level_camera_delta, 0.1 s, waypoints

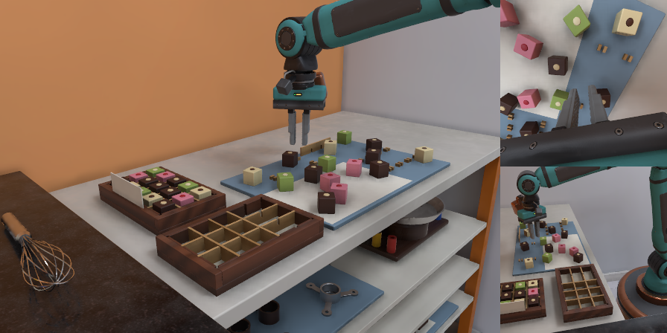R 104 277 950, -1 100 -1, -97 0 26, 16. Camera 371, -1 34 94, 100 3 0

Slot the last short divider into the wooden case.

R527501572501526500500
